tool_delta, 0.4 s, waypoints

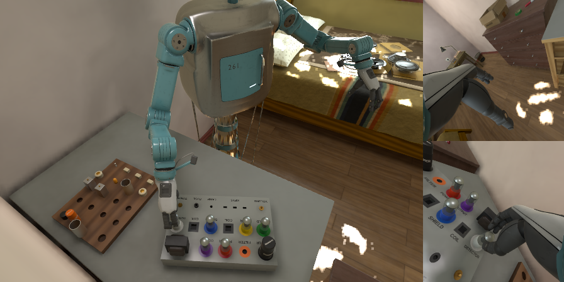R -138 695 380, 1 100 -1, -1 -1 -100, 32, tips 15 24 124, 24 70 125, 6 71 125. L 614 611 851, 0 100 0, -47 0 88, 96, tips 15 12 123, 21 -106 124, 4 -106 125. Base. Camera 816, -2 70 72, 100 3 0

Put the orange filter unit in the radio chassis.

R431494455500499514504t500498500i499502500m500501500 L500500500 B500500500
